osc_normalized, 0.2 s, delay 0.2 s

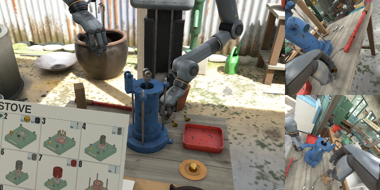R 468 -186 343, 0 1 -100, 60 80 0, 23, tips 17 27 123, 25 66 124, 6 67 124, -13 40 66. L 359 67 16, 1 0 -100, -80 60 -1, 9, tips 16 -34 123, 25 -59 124, 6 -59 124, -14 -43 57. Base. Camera 1312 126 685, -85 -15 -51, -17 98 0

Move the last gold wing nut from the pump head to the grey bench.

[0.000, 0.000, 0.000, 0.000, 0.000, 0.000, 0.52, 0.000, 0.000, 0.000, 0.000, 0.000, 0.000, 0.000, 0.000, 0.000, 0.000, 0.000, 0.000, 0.001, 0.002, 0.008, 0.000, 0.000, 0.000, 0.69, -0.002, 0.013, -0.001, 0.001, -0.023, -0.003, 0.000, -0.017, 0.000, 0.000, 0.000, 0.000, 0.000, 0.000, 0.000]
